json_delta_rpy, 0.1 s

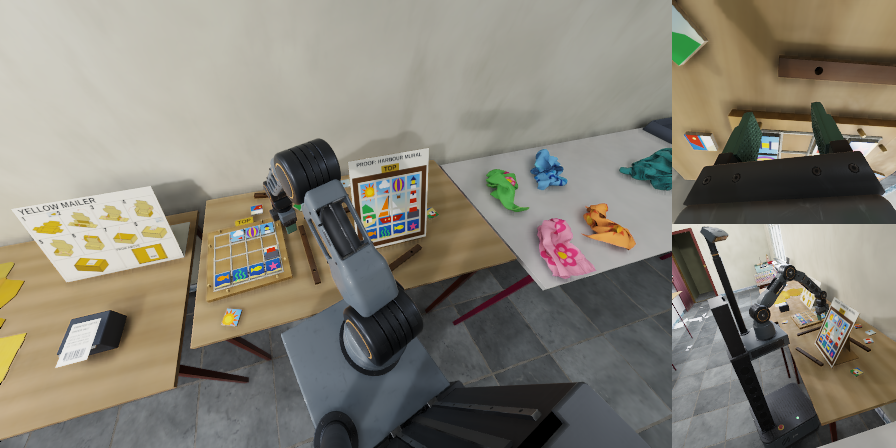R 557 40 62, 1 0 -100, -100 -7 -1, 62. Base. Camera 5 131 753, 53 -29 -80, -48 -88 0

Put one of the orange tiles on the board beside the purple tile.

{"arm": {"position": {"x": -15.1, "y": -24.8, "z": -2.8}, "rotation": {"roll": -0.1, "pitch": 0.5, "yaw": 5.3}}}
